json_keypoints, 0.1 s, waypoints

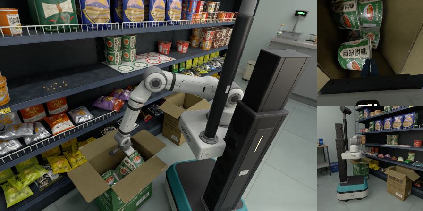R 178 509 463, 31 -16 -94, 82 54 18, 3. Base. Camera -624 585 1330, 81 -25 -52, -25 -96 8
{"arm": {"points": [140.6, 528.2, 575.6, 168.4, 503.0, 461.0, 187.7, 515.7, 465.3]}, "base": [0.0, 0.0, 0.000]}

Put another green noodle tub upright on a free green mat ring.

{"arm": {"points": [129.5, 510.4, 680.2, 176.4, 510.5, 569.3, 191.6, 520.7, 577.5]}, "base": [0.2, 0.1, -0.001]}
